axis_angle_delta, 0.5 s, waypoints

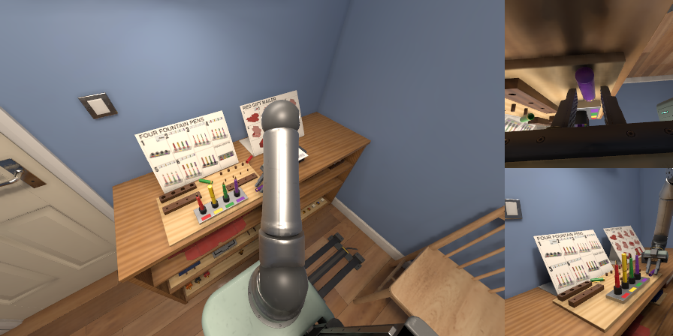R 413 -197 30, -3 71 -71, -100 -3 0, 30. Base. Camera 1 107 690, 59 -37 -71, -53 -85 0

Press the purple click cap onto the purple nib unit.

position: 0.0 0.0 0.0; gripper: 2.2
base: 0.0 0.0 0.0
